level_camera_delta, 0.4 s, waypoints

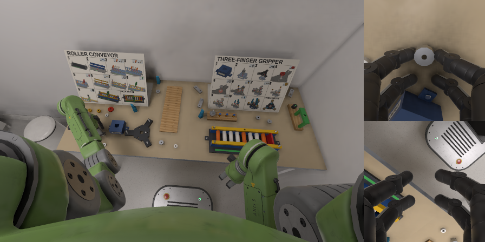R 195 647 106, 0 100 0, -77 0 -64, 26, tips 18 -21 146, 18 21 147, -18 21 146, -18 -21 146. L -453 791 357, 0 100 0, -44 0 90, 21, tips 18 18 147, 18 -19 147, -18 -16 146, -18 17 146. Base. Camera 809, 0 88 47, 100 0 0

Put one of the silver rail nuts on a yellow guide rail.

R500500500500500500499t500500500i500500500m500499500r500501500 L500494500500500500482t500486493i500521490m500519491r500481492
